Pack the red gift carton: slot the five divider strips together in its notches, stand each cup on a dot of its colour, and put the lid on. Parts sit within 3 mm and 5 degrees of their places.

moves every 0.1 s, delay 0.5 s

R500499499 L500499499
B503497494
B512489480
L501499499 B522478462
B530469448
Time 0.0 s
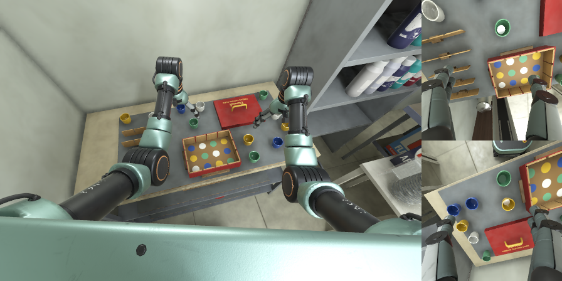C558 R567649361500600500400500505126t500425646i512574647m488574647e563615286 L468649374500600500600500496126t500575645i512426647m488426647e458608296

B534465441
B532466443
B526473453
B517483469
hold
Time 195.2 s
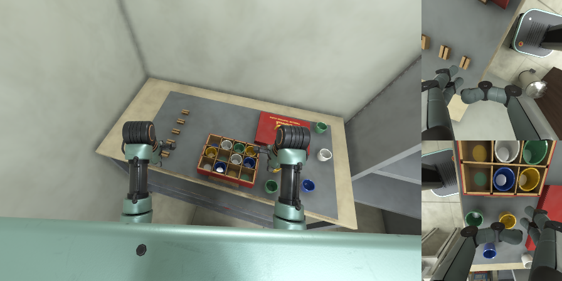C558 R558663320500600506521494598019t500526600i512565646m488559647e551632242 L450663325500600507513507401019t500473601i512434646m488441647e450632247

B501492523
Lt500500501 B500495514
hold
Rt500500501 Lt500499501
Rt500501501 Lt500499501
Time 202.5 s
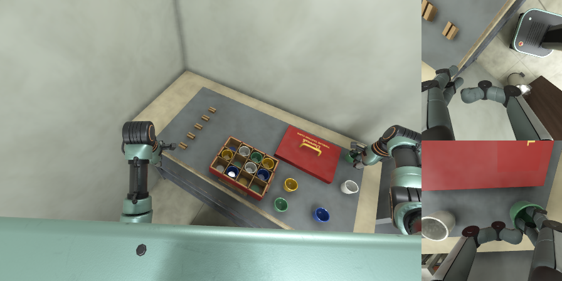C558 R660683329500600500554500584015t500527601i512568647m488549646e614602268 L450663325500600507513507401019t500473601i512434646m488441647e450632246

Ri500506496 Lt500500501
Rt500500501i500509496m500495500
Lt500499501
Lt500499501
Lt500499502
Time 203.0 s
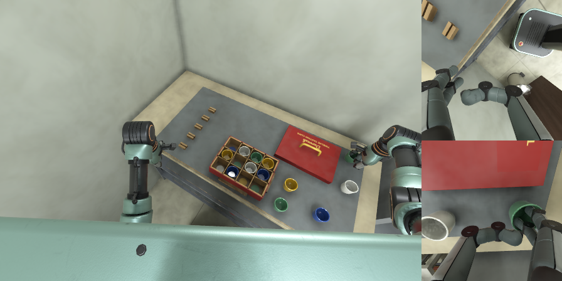C558 R660683329500600500554500584014t500526598i512566647m488547648e614602267 L450663325500600507513507401020t500474598i512434646m488441647e450632246

Lt500500501
Lt500501498
hold
hold
R499493499
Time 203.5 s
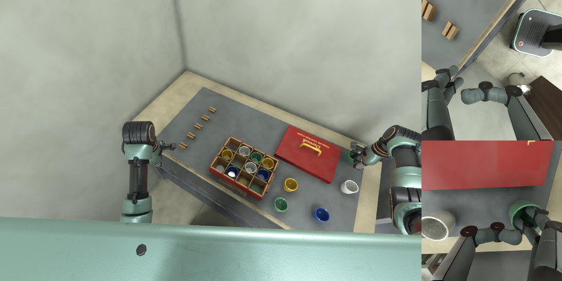C558 R660683329500600500554500584014t500526599i512567646m488547648e614602268 L450663325500600507513507401019t500474600i512434646m488441647e450632246

R499485499
R497474497
R492465495 Lt500500501
R479467492500501500500
R465476487 Lt500499501
R454485484500498500500 Lt500499502
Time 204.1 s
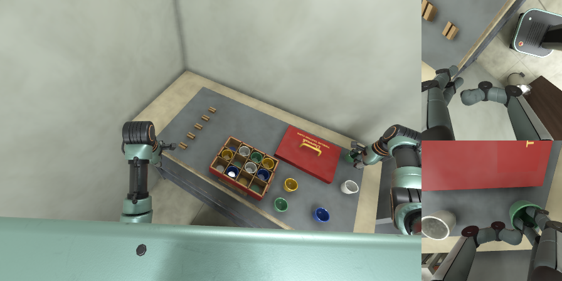C558 R660682329500600500554500584014t500526599i512567646m488547648e614602267 L450663325500600507513507401020t500475598i512434646m488441647e450632246

R448490482500492501500
R445494481500486501500
R444497481500480501500 Lt500501498
R444499481500476501500
R445499481500476500500
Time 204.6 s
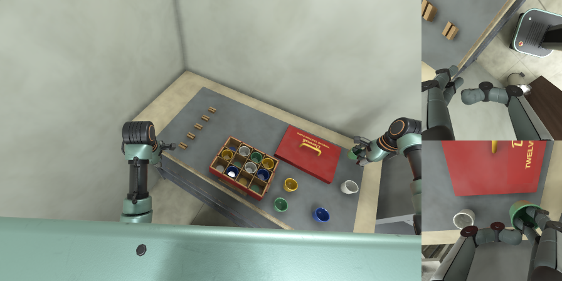C558 R652669326501600500554500584015t500526599i512567646m488547648e620602253 L450663325500600507513507401020t500474599i512434646m488441647e449632246

R445499481500476500500
R444499481500476501500
R444499481500476501500
R445499481500476500500
R445499481499475500500 Lt500499501
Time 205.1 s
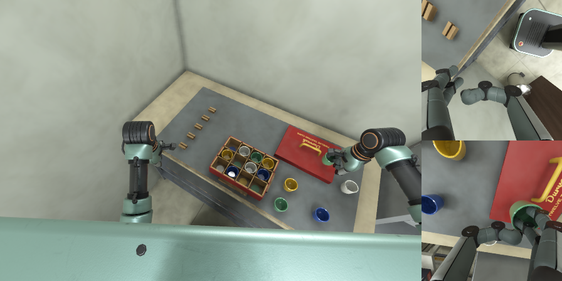C558 R623666316500600500528500596015t500525599i512567646m488547648e622602237 L450663325500600507513507401020t500474599i512434646m488441647e450632247

R445499481499476500500
R445499481500476500500 Lt500499502
R450499483500477500500 Lt500499502
R455499484500479500500 Lt500500501
R463499487500482500500 Lt500501498
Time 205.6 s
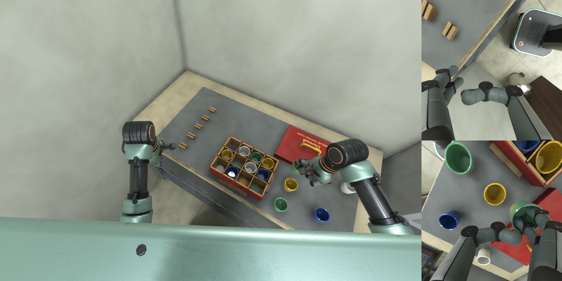C558 R591666306501600500479500598015t500526599i512567646m488547648e608615229 L450663325500600507513507401020t500475599i512434646m488441647e450632247

R471500489500485500500
R485503494500492500500 Lt500501498
R495506498500497500500
R500505500
hold
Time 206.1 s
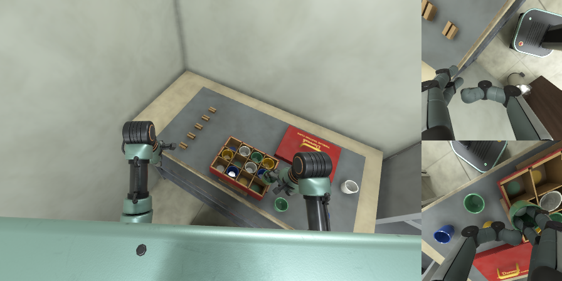C558 R567666298500600500444500583015t500525599i512567646m488547648e568630222 L450663325500600507513507401019t500473601i512434646m488441647e450632247

Lt500500501
R500499498
Lt500499501
R501499499500500499500 Lt500499501
R502501499499500498500 Lt500499502
